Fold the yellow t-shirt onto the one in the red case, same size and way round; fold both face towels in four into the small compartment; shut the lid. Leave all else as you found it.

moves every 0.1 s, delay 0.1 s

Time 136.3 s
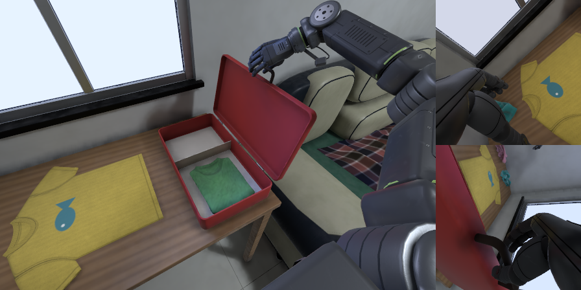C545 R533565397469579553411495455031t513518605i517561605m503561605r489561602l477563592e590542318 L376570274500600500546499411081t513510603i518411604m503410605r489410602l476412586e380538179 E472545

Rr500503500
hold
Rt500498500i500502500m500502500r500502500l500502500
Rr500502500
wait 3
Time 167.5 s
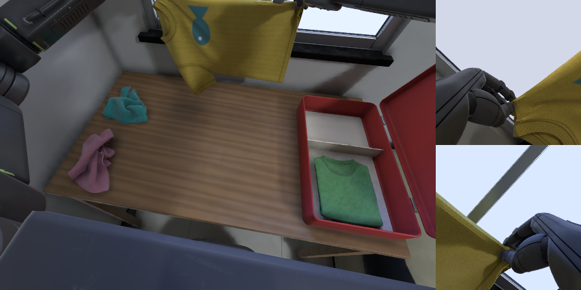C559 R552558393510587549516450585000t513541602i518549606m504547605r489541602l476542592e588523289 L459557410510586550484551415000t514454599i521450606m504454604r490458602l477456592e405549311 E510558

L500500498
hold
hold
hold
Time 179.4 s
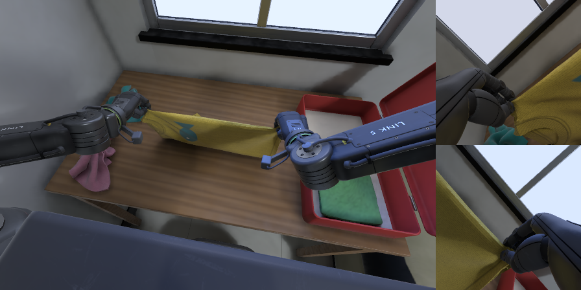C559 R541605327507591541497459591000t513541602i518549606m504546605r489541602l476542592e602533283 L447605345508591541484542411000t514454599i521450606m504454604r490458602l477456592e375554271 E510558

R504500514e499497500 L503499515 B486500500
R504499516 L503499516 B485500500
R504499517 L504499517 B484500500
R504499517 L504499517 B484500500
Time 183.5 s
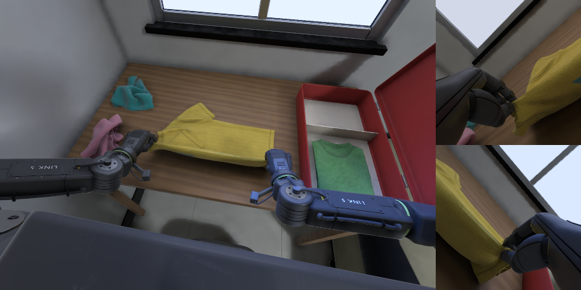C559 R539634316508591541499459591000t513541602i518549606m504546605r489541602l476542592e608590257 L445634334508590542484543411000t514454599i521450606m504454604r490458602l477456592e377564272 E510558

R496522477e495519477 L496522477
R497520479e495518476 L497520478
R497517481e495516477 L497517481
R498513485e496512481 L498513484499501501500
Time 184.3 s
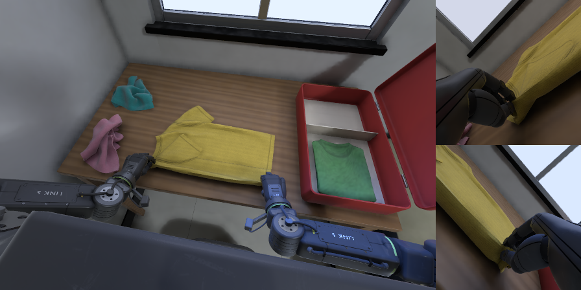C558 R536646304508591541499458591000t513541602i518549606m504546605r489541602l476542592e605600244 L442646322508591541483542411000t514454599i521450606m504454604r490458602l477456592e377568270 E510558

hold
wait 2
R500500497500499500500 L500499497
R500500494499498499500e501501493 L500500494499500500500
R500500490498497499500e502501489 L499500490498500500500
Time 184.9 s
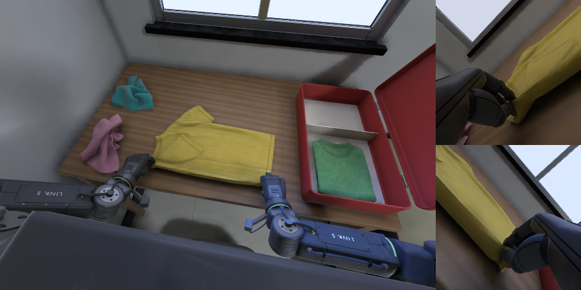C558 R536646304508591541499459591000t513541602i518549606m504546605r489541602l476542592e605600244 L442646321508591541483542411000t514454599i521450606m504454604r490458602l477456592e377568270 E510558

R499500488497496499500e502501488 L498501488497500501500
R498501486496495499500e503500489 L498501486497499501500
R498501487496495499500e503499490 L499501486497499501500
R499501488496496499500e502500490 L499501488497500500500
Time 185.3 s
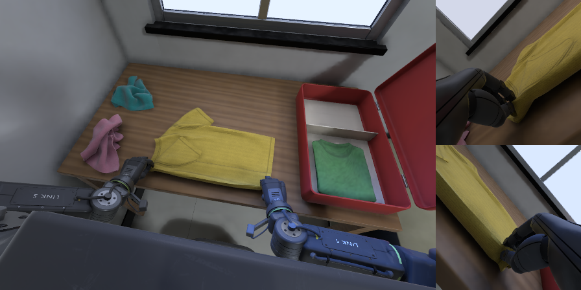C558 R536646300507592539495462592000t513541602i518549606m504546605r489541602l476542592e606601240 L442646318507592539483539410000t514454599i521450606m504454604r490458602l477456592e376568270 E510558

R499500491497497499500e501500491 L499500491
R499500494 L499500494498500500500
R500500497
R500500498500499500500
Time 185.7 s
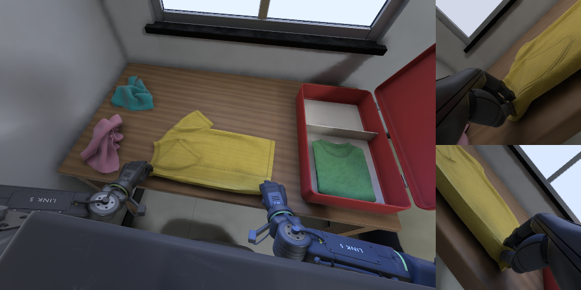C558 R535647297507593535490465593000t513541602i518549606m504546605r489541602l476542592e606601237 L441647315507593536483537409000t514454599i521450606m504454604r490458602l477456592e376567269 E510558

hold
hold
hold
Rt503521488i499480491m500491496r500501500l500502500 Lt503485491i496519492m500506497r500499500l500499500
Rt501504498i499490496m500497498r500505500l500505500e498503494 L500499499t500502501i497509497m499500500r500495500l500495500
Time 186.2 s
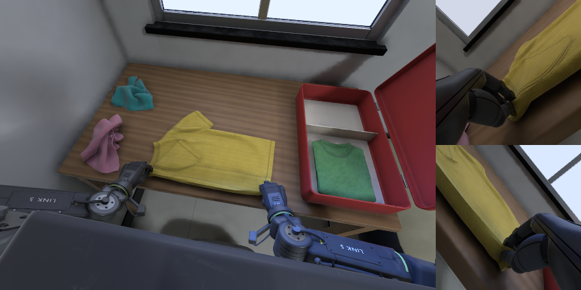C558 R535647297507593535490466593000t513541602i518549606m504546605r489541602l476542592e607601237 L441647314507593535483536408000t514454599i521450606m504454604r490458602l477456592e376567269 E510558

Rt500490503i500499499m500503500r500507500l500508500 Lt499515505i496501499m499496501r500493500l500493500
Rt500487503i501500499m501504500r500507500e497504491 L500498499t498518505i494499500m500496501r500493500
Rt500487503r500506500l500506500 Lt499520505m500495501l500496500
Rt500492501 Lt500511502i498500500m500498500
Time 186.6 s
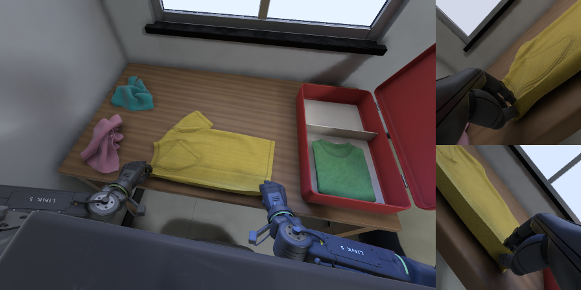C558 R535647297507593535490466593003t513533604i517549605m503549605r489547602l476549592e606602235 L441647314507593535483536408001t513465603i519450605m503451605r490451602l477450592e376567269 E510558

Rt500498500 Lt500502500
Rt500499500i500502500m500502500r500503500l500503500 Lt500501500i500497500m500498500r500497500l500497500
R500499499i500503500m500503500r500503500l500503500
Rt500499500e498503495
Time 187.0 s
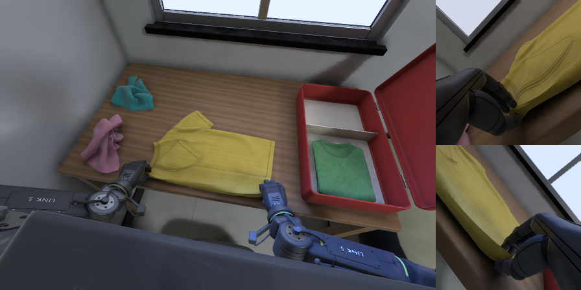C558 R535647297507593535490466593011t513527605i518550605m504551605r489551602l476552592e606602234 L441647314507593535483536408012t512474605i517450605m503449605r490449602l477447592e376566269 E510558

hold
Rt500498500i500502500m500501500r500502500l501502500 L500499498t500502500i500498500m500498500r500498500l500498500
Rt500497500i500503500m500503500r500503500l501503500 Lt500503500i500497500m500497500r500497500l500497500
Ri500503500r500503500l500503500e498502494
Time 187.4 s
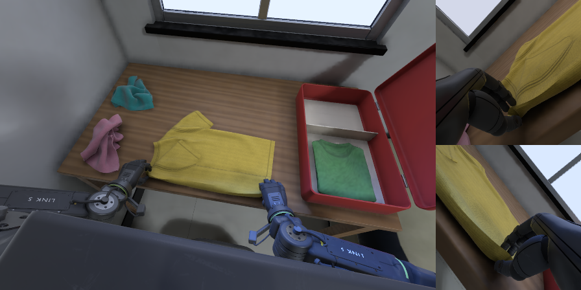C558 R535647297507593535490466593015t513525605i518553605m504553605r489553602l477555592e606602233 L441646314507593535483536408015t512475605i517447605m503447605r490446602l477445592e376566269 E510558

R500499498 L500499499
Rt500498500i500502500m500501500r500502500l500502500 L500498499t500501500i500498500m500498500r500498500l500498500
R500496498t500497500i500503500m500503500r500503500l500503500 L500496499t500503500i500497500m500496500r500497500l500496500
R500493498t500498500i500502500m500502500r500502500l500502500e499501495 L501493498t500502500i500498500m500498500r500498500l500498500
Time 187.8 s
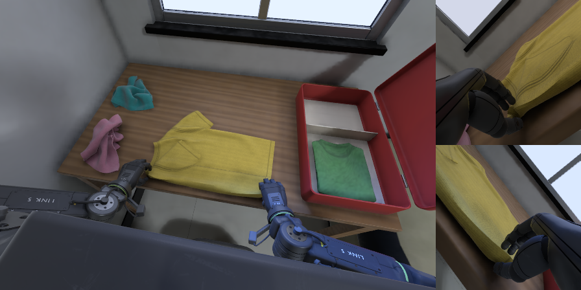C558 R535647296507593535490466593021t513523605i518556605m504556605r489556602l477558592e605603232 L441646314507593535483536408021t512477605i517444605m503444605r490444602l477442592e376566269 E510558

R500490498t500495500i500505500m500505500r500505500l500505500e499502493 L501489498t500505500i500495500m500495500r500495500l500495500
R500487497t500498500i500501500m500501500r500501500l500501500e499502492 L500486497t501502500i500498500m500499500r500498500l500499500
R501485498t500494500i500506500m500506500r500506500l500506500e499501494 L500484498t501506500i500494500m500494500r500494500l500494500
R501483500499501500500t500499500i500501500m500501500r500501500l500501500e499501496 L500483501t500502500i500499500m500499500r500499500l500499500
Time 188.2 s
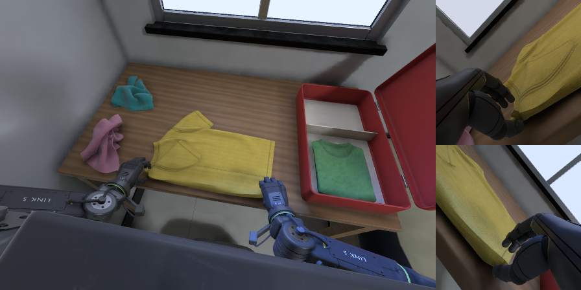C558 R535644296507593535490466593029t513519605i518560605m504560605r489561602l477562592e605603230 L441643314507593535483536408029t512481605i517440605m503440605r490439602l476438592e375564268 E510558

R502479509497501501500t500494500i500506500m500506500r500506500l500506500e496503501 L502480509497500501500t500506500i500494500m500494500r500494500l500494500
R503476517495502501500t500499500i500501500m500501500r500501500l500501500e494505507 L503476517495500501500t500502500i500499500m500499500r500499500l500499500
R505473525493502502500t500494500i500506500m500506500r500506500l500505500e492506515 L505473524493500501500t500506500i500495500m500494500r500495500l501494500
R505473527493503502500t500499500i500501500m500501500r500501500l500501500e489508517 L506472527492501501500t500502500i500499500m500499500r500499500l501499500
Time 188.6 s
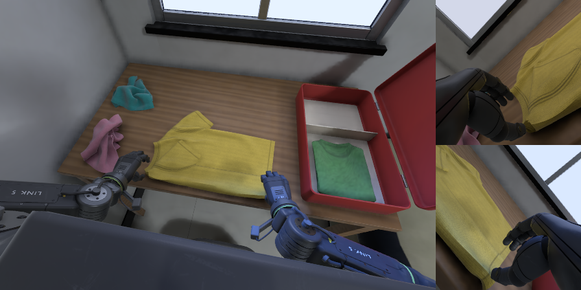C558 R535637299506595532491469595037t512515605i518564605m504565605r489565602l477567592e604604230 L441637316506594533483533407038t513486605i517435606m503435605r490435602l476433592e374560267 E510558

R504476524493502502500t500494500i500505500m500505500r500505500l500505500e488509516 L505476524493501501500t500505500i500495500m500495500r500495500l500495500
R499479520495501502500e470524499 L504480519494501501500
R498482518e434545472 L503484515496500501500
R500484516497501501500t500499500i500501500m500501500r500501500e382560449 L503486514496500501500t500501500i500499500r500499500
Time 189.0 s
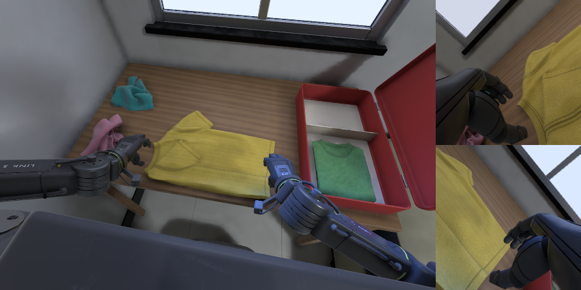C559 R536629307504597524494477597046t512510605i518569605m504569605r489569602l476571592e599608234 L443629324505597524482524405046t512490605i517431606m503431605r490431602l477428592e374556268 E510558

R506487513497503500500t500499500i500501500m500501500r500501500l500501500e340550448 L503486513496500501500t500501500i500499500m500499500r500499500
R510492509496504500500e332524465 L503487513496500501500
R508497505497503499500e370501485 L502489510
R505500502498502499500e427493496 L502494506
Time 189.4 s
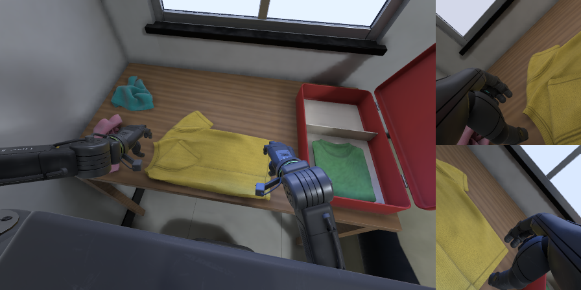C558 R537623313502598520495480598049t512508605i518570605m504570605r489571602l476573592e554625220 L444624329503598519481519404049t512491605i517430606m503430605r490429602l476428592e374556270 E510558

hold
R503500499500501499500 L503498500500500500500
hold
L500499499
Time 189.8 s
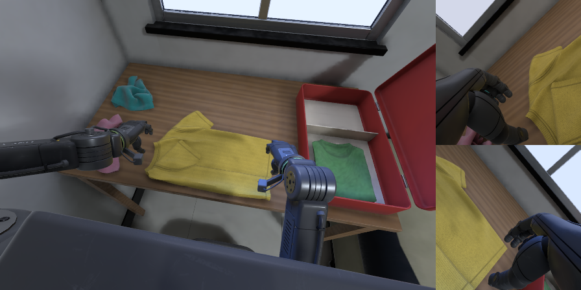C558 R538623313503598518497482598049t512508605i518570605m504570605r489571602l476573592e536623219 L444623331503598518481518403049t512492605i517430606m503430605r490429602l476428592e375556270 E510558

hold
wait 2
L501500499
hold
hold
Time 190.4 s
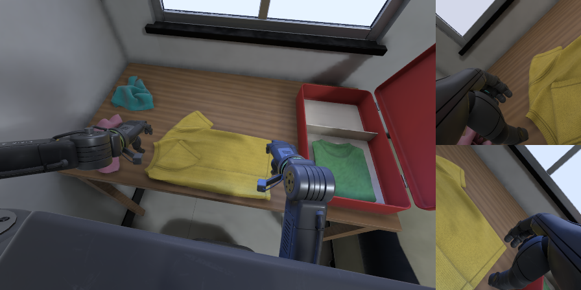C558 R538623313503598518497482598049t512508605i518570605m504570605r489571602l476573592e536623219 L444623331503598518481518403049t512492605i517430606m503430605r490429602l476428592e375556270 E510558

R501502504t500501500i500499500m500499500e504502504 L505502507
R503504510t501506500i500496500m500498500r500499500l501498500e511503508 L511504516499500500500r500501500l501501500
R505508518501501500500t500500499i500499500m500499500e519505514 L520508530498500501500t500495500i500502500m500502500
R508510524502501500500t501509499i500495500m500497500r500498500l500498500e526505517 L526510539497500501500t500498500r500502500
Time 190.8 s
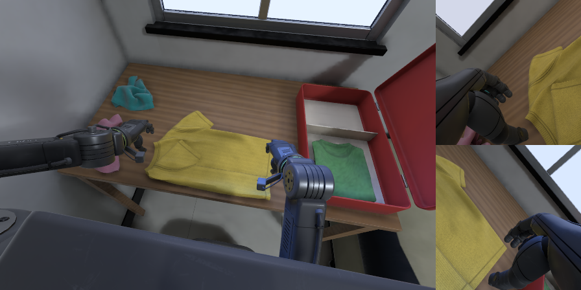C558 R539624315503598518497482598047t513509605i518569605m504570605r489571602l477572592e537624221 L446624333503598517481518403049t512492605i517430606m503430605r490429602l477428592e376558272 E510558

R508512528t500499500i500500499m500499500e530505520 L530512545497500501500t501493500i500504500l500501499
R508512529502501500500t500501500i500499500m500498500r500497500l500498500e531503521 L531511546497500500500t500500499i500501500m500501500r500502500
R508512528502501500500t499498500r500498500e530501521 L531511546497500501500t500501500l500501500
R508512528503501500500r500498500l500498500e529500521 L531511546497500501500t500501500i500501500m500502500r500502500l500501500
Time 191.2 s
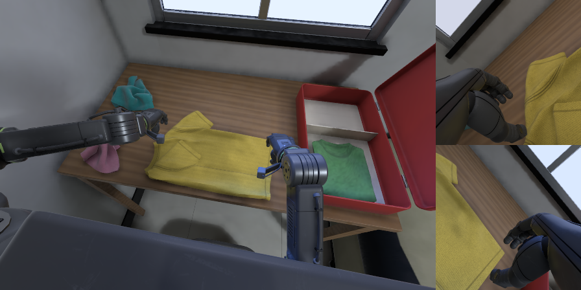C559 R541628323504598519498481598042t513513605i518567605m504568605r489569602l477570592e546625227 L455628347502599513481513403042t513487605i517433606m503431605r490431602l477430592e384568285 E510558

R508512528t500505500i500497500m500499500e529499521 L531512546497500501500i500501500
R508512528502501500500t500502500i500498500m500498500r500498500l500498500e528497522 L531512547i500502500m500502500r500502500l500502500
R508512528502501501500t501507499i500496499m500497499e527495523 L531512547498499500500t500495500i500503500
R508511528502501501500t500499500i500499500m500498500r500498500l500498500e525494522 L530511546498499500500t500499500i500501500
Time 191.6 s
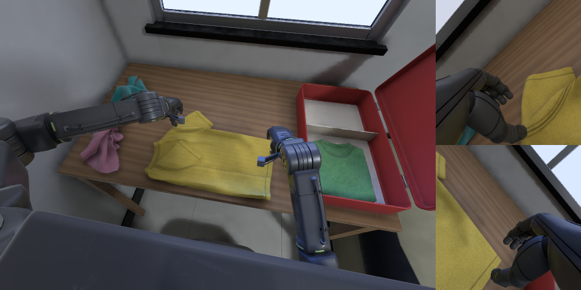C559 R543632334505598521499479598038t513515604i518565605m504566605r489567602l477568592e556625235 L466632363502600508481508402042t513488605i517433606m503433605r490433602l477431592e397576298 E510558

R507510524502501501500t500499500l500499500e521494519 L525510538498499501500l500501500
R505507518502501500500e515495515 L519507529499500501500
R503504509 L511503517
R501501503
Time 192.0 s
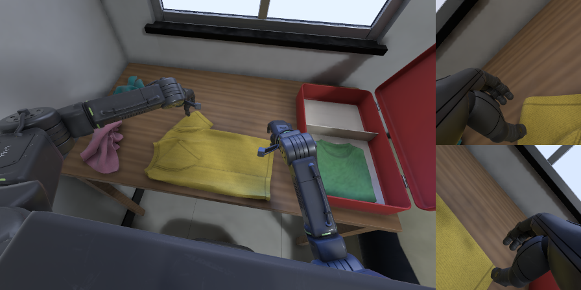C559 R546636342504597523501477597036t513515604i518564605m504564605r489565602l477566592e563623241 L475637377501600505482505402040t513487605i517435606m503434605r490434602l477432592e410579306 E510558

L501499501
hold
hold
hold
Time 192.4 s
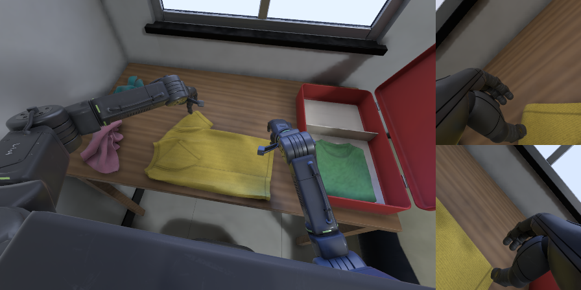C559 R546637344505597524501476597037t513515604i518564605m504564605r489565602l477566592e564623242 L476637379501600505481505402040t513487605i517435606m503434605r490434602l477432592e412579308 E510558

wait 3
R500500499
hold
hold
R500499499e514496505
R499499500e537488511
Re557479518
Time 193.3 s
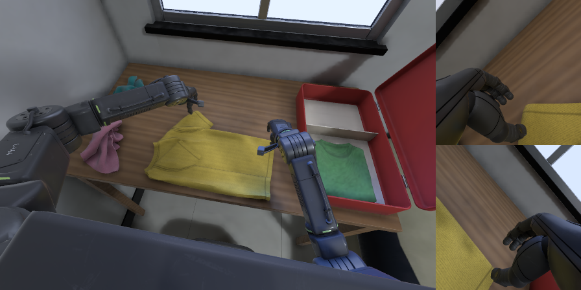C559 R546637344505597524501476597037t513515604i518564605m504564605r489565602l477566592e565623242 L476637379501600505481505402040t513487605i517435606m503434605r490434602l477432592e412579308 E510558

Re564470523
Re561464526
Re555459528
Re548456530
